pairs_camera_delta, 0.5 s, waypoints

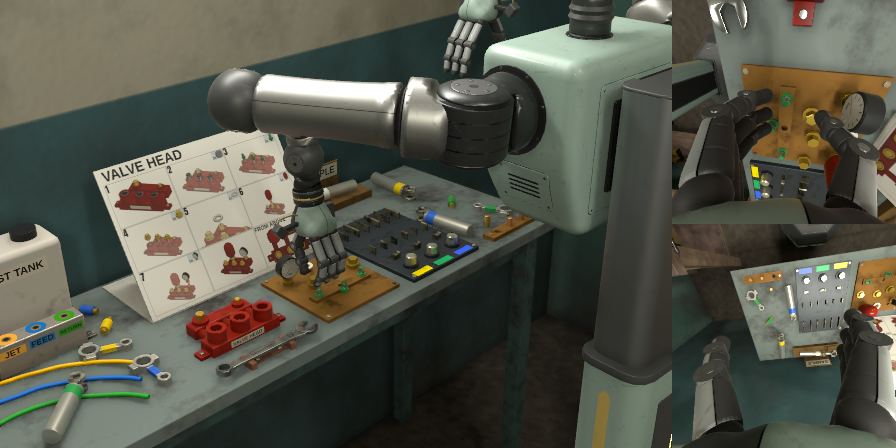R 300 -342 1789, 3 90 43, -77 30 -57, 126, tips 0 -75 145, 23 74 147, 0 74 147, -23 74 147. L -34 95 1682, 11 93 35, -66 -19 73, 49, tips 0 46 145, 23 -21 147, 0 -21 146, -23 -22 146. Base. Camera 873, -3 -90 -43

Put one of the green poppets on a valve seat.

R: position x=+0 y=+0 z=+0 | L: position x=-1 y=+1 z=-1 rotation rx=+0.2 ry=+0.0 rz=+0.0 grip=-17 thumb thumb_x=+0 thumb_y=-15 thumb_z=+0 index index_x=+0 index_y=+2 index_z=+0 middle middle_x=+0 middle_y=+3 middle_z=+0 ring ring_x=+0 ring_y=+4 ring_z=+0 | base forward=+0 left=+0 turn_left=+0.0
